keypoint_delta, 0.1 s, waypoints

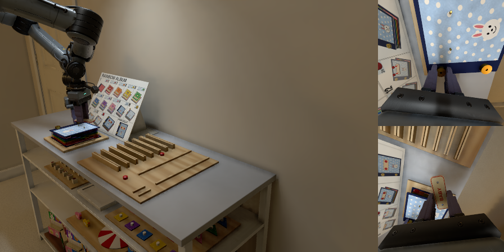R -460 405 1236, 0 100 0, -25 0 -97, 30. L -564 485 1447, 0 100 0, -86 0 -50, 22. Base. Camera 555, 0 34 94, 100 1 0

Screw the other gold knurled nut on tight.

R499500501499501495502501504 L500499501490501492509501504 B500501500
